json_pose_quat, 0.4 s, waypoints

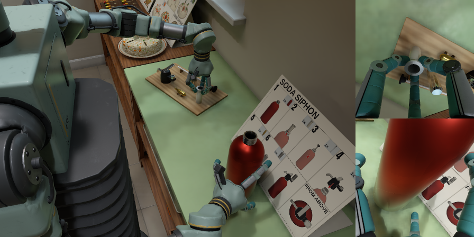R 534 -10 102, 70 67 -24, 69 -72 0, 142, tips 0 -93 140, 81 47 140, -81 47 140. L 506 449 79, 0 0 -100, -100 3 0, 19, tips 0 17 145, 15 -10 146, -16 -9 146. Base. Camera 243 -505 850, 13 71 -69, 98 -18 0
{"right": {"position": [0.534, -0.010, 0.102], "rotation": [0.229, -0.732, -0.294, -0.570], "gripper": 0.142, "thumb": [0.000, -0.093, 0.140], "index": [0.081, 0.047, 0.140], "middle": [-0.081, 0.047, 0.140]}, "left": {"position": [0.506, 0.449, 0.079], "rotation": [0.001, -0.696, 0.718, -0.002], "gripper": 0.019, "thumb": [0.000, 0.017, 0.145], "index": [0.015, -0.010, 0.146], "middle": [-0.016, -0.009, 0.146]}, "base": [0.000, 0.000, 0.000]}

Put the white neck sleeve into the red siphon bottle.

{"right": {"position": [0.547, 0.003, 0.101], "rotation": [0.229, -0.733, -0.293, -0.570], "index": [0.081, 0.046, 0.140]}, "left": {"gripper": 0.005, "thumb": [0.000, 0.005, 0.140], "index": [-0.001, -0.001, 0.137], "middle": [0.002, -0.001, 0.137]}}
